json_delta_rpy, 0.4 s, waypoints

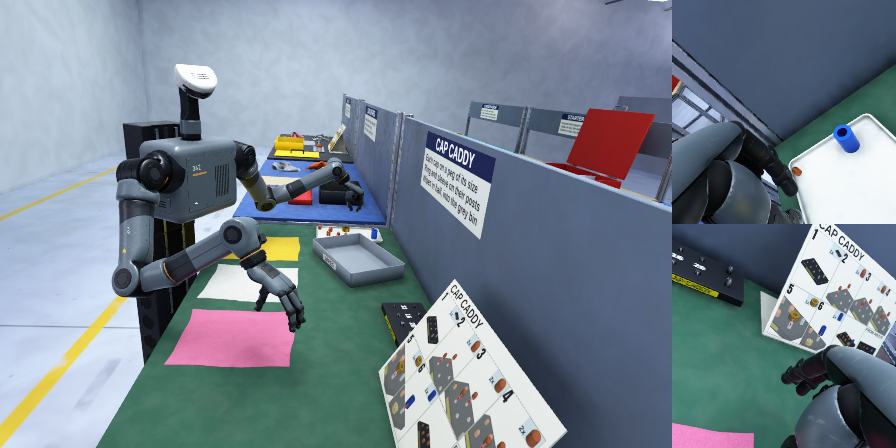R 568 -274 130, 0 0 -100, 100 0 0, 96, tips 17 -13 122, 29 106 123, 6 107 125, -18 107 121. L 368 686 120, -1 0 -100, -83 -56 1, 2, tips 17 -33 122, 25 -60 124, 6 -44 74, -13 -40 66. Base. Camera 1024 -992 665, -38 86 -33, 90 42 6

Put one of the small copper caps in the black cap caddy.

{"right": {"position": {"x": 0.0, "y": -0.1, "z": -0.1}}, "left": {"position": {"x": 73.2, "y": 65.3, "z": -53.1}, "rotation": {"roll": 0.7, "pitch": 0.1, "yaw": 7.0}, "grip": 0.09, "thumb": {"thumb_x": -0.5, "thumb_y": 4.8, "thumb_z": 1.5}, "index": {"index_x": -0.2, "index_y": -3.8, "index_z": 0.7}, "middle": {"middle_x": 0.0, "middle_y": -0.1, "middle_z": 0.9}, "ring": {"ring_x": 0.0, "ring_y": -0.1, "ring_z": 0.9}}, "base": {"forward": 0.2, "left": 0.0, "turn_left": 0.0}}
